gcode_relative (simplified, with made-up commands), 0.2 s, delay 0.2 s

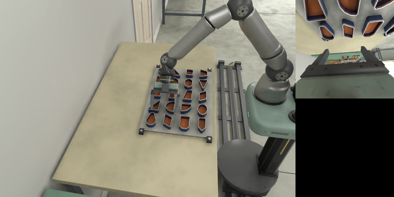R 553 242 110, 0 67 -74, -100 -1 0, 104. Base. Camera 441 1004 915, 17 -70 -69, -98 -19 -5

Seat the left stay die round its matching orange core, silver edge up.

G91 G1 X0.0 Y0.3 Z5.4 A0.0 B0.0 C0.0 S110.0
